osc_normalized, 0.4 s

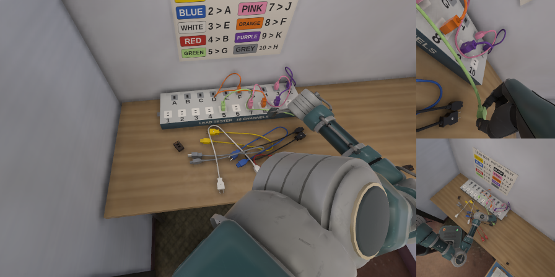R 156 -658 98, -43 -28 -86, 53 -85 1, 8, tips 14 30 125, 16 60 125, 7 45 63, -10 42 57, -22 41 51. Base. Head -45 57. Camera 99 -55 692, 38 -38 -84, -71 -71 0

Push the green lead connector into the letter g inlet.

[-0.068, 0.142, 0.382, 0.304, -0.507, 0.004, 1.00, 0.012, 0.083, -0.049, 0.019, -0.080, -0.055, 0.000, 0.000, 0.000, 0.001, 0.008, -0.005, 0.000, 0.000, 0.000, 0.000, 0.000, 0.000, 0.000, 0.000]
